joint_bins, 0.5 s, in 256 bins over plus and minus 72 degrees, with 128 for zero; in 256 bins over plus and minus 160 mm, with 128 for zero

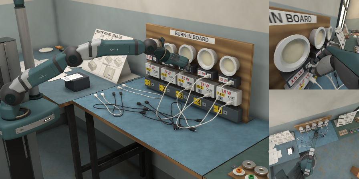R joints -52 56 38 32 56, 552 688 209, -11 67 -73, 98 18 1, 2, tips 17 36 125, 15 60 127, 7 45 63. Torso joints 473. Base. Camera 1588 -671 802, -67 64 -38, 71 71 -5

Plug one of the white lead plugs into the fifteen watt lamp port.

127 132 120 131 128 0 128 129 127 128 128 128 128 128 128 128 128 128 128
